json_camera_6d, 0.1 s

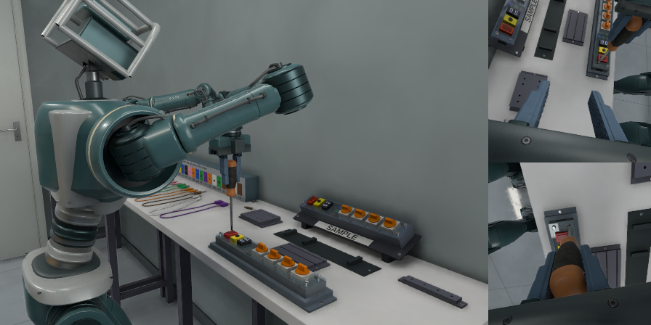R -37 45 1058, 1 98 19, 77 -13 62, 29. L -54 -64 1240, 38 83 -40, -83 11 -55, 50. Base. Camera 1288, -1 -98 -18
{"right": {"position": [-0.037, 0.045, 1.058], "rotation": [-0.634, -0.134, 0.762, 0.773, -0.129, 0.621], "gripper": 0.029}, "left": {"position": [-0.054, -0.064, 1.240], "rotation": [0.415, -0.541, -0.731, -0.826, 0.113, -0.552], "gripper": 0.050}, "base": [0.000, 0.000, 0.000]}

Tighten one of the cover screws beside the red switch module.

{"right": {"position": [-0.035, 0.048, 1.058], "rotation": [-0.169, -0.181, 0.969, 0.985, -0.050, 0.163], "gripper": 0.000}, "left": {"position": [-0.053, -0.064, 1.241], "rotation": [0.416, -0.541, -0.731, -0.826, 0.112, -0.553], "gripper": 0.050}, "base": [0.000, 0.000, 0.000]}
